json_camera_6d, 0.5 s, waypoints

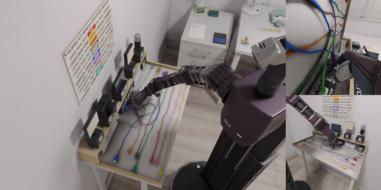R -72 45 1528, -80 16 58, -29 74 -61, 5, tips 14 27 105, 13 53 105, 6 37 57, -8 34 51, -18 33 47. Base. Camera 2048, 0 -62 -78
{"arm": {"position": [-0.072, 0.045, 1.528], "rotation": [0.525, 0.655, 0.544, -0.293, 0.739, -0.607], "gripper": 0.005, "thumb": [0.014, 0.027, 0.105], "index": [0.013, 0.053, 0.105], "middle": [0.006, 0.037, 0.057], "ring": [-0.008, 0.034, 0.051], "little": [-0.018, 0.033, 0.047]}, "base": [0.000, 0.000, 0.000]}

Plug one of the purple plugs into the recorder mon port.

{"arm": {"position": [-0.078, 0.044, 1.529], "rotation": [0.520, 0.665, 0.537, -0.323, 0.734, -0.597], "gripper": 0.000, "thumb": [0.017, 0.062, 0.087], "index": [0.019, 0.020, 0.087], "middle": [0.006, 0.038, 0.053], "ring": [-0.009, 0.035, 0.047], "little": [-0.018, 0.034, 0.043]}, "base": [0.000, 0.000, 0.000]}
